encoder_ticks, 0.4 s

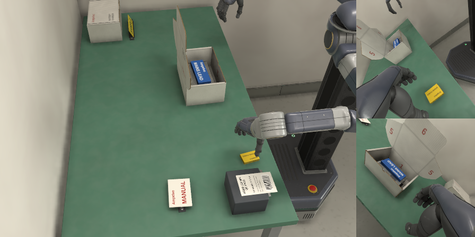R joints 87 68 -70 133 75 -85 19, 358 -246 209, -1 1 -100, 94 34 -1, 50, tips 15 14 124, 21 79 126, 4 79 125, -12 80 121, -27 82 109. L joints 88 76 -88 84 113 -88 -87, 374 393 115, 0 0 -100, -16 99 0, 78, tips 15 0 125, 21 -93 126, 4 -93 126, -13 -94 122, -27 -94 108. Torso joints 566. Base. Camera 645 1132 1019, -2 -69 -72, -100 4 -1
3037,2827,1257,3566,2898,1084,2266,50,15,14,124,21,79,126,4,79,125,-12,80,121,-27,82,109,3054,2915,1048,2999,3334,1049,1061,78,15,0,125,21,-93,126,4,-93,126,-13,-94,122,-27,-94,108,566,0,0,2048

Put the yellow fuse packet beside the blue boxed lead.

3035,2830,1260,3573,2898,1082,2274,50,15,14,124,21,79,126,4,79,125,-12,80,121,-28,82,110,3059,2914,1048,2998,3335,1046,1056,78,15,-1,125,21,-94,126,4,-93,126,-13,-94,122,-27,-96,107,566,21,-53,2101
